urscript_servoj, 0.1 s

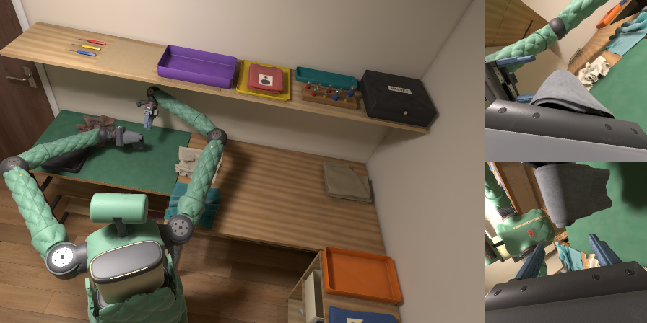R joints 112 41 -105 77 153 -112 -16, 782 -241 217, -67 37 -64, 57 -31 -77, 80. L joints 102 23 -109 86 -154 -60 -173, 757 -173 168, -48 -87 9, -43 14 -89, 4. Torso joints 405. Base. Camera -683 -39 1547, 58 -36 -73, -38 -91 15
servoj([1.9461, 0.7082, -1.8333, 1.3374, 2.6678, -1.9572, -0.2838]) # right
rq_move(69) # right
servoj([1.7734, 0.3950, -1.8983, 1.5087, -2.6965, -1.0533, -3.0131]) # left
rq_move(245) # left
set_torso([0.405])
set_base([0.000, 0.000, 0.0000])

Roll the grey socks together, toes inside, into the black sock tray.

servoj([1.9459, 0.7074, -1.8328, 1.3361, 2.6676, -1.9576, -0.2840]) # right
servoj([1.7735, 0.3950, -1.8981, 1.5086, -2.6973, -1.0534, -3.0147]) # left
rq_move(248) # left
set_base([0.000, 0.000, -0.0006])
